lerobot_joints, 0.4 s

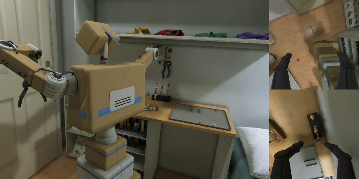R joints -12 121 -72 31 -49 90 141, 66 -794 230, 0 1 -100, -1 -100 -1, 59, tips 0 -38 146, 0 37 147. L joints 122 26 -106 98 -84 25 -110, 409 217 137, 0 0 -100, 0 -100 0, 126, tips 0 75 146, 0 -74 147. Torso joints 387. Base. Camera -703 688 521, 58 -77 -25, -79 -61 5
{"right_j1.pos": -11.5, "right_j2.pos": 121.5, "right_j3.pos": -71.7, "right_j4.pos": 30.8, "right_j5.pos": -48.8, "right_j6.pos": 89.5, "right_j7.pos": 141.5, "right_grip.pos": 47, "right_thumb_x.pos": 0.0, "right_thumb_y.pos": -38.3, "right_thumb_z.pos": 146.2, "right_index_x.pos": 0.0, "right_index_y.pos": 37.5, "right_index_z.pos": 146.5, "left_j1.pos": 121.9, "left_j2.pos": 25.6, "left_j3.pos": -105.5, "left_j4.pos": 97.6, "left_j5.pos": -83.9, "left_j6.pos": 24.9, "left_j7.pos": -110.2, "left_grip.pos": 100, "left_thumb_x.pos": 0.0, "left_thumb_y.pos": 74.6, "left_thumb_z.pos": 146.0, "left_index_x.pos": 0.0, "left_index_y.pos": -74.0, "left_index_z.pos": 146.6, "t1.pos": 387.2, "forward.pos": 0.0, "left.pos": 0.0, "turn_left.pos": 0.0}

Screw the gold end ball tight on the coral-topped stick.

{"right_j1.pos": -9.5, "right_j2.pos": 119.2, "right_j3.pos": -77.1, "right_j4.pos": 27.0, "right_j5.pos": -44.8, "right_j6.pos": 92.1, "right_j7.pos": 142.3, "right_grip.pos": 48, "right_thumb_x.pos": 0.0, "right_thumb_y.pos": -39.1, "right_thumb_z.pos": 146.1, "right_index_x.pos": 0.0, "right_index_y.pos": 38.2, "right_index_z.pos": 146.3, "left_j1.pos": 121.8, "left_j2.pos": 25.6, "left_j3.pos": -105.6, "left_j4.pos": 97.4, "left_j5.pos": -83.9, "left_j6.pos": 24.8, "left_j7.pos": -110.4, "left_grip.pos": 100, "left_thumb_x.pos": 0.0, "left_thumb_y.pos": 74.6, "left_thumb_z.pos": 146.0, "left_index_x.pos": 0.0, "left_index_y.pos": -74.0, "left_index_z.pos": 146.6, "t1.pos": 387.2, "forward.pos": 0.0, "left.pos": 0.0, "turn_left.pos": 0.0}
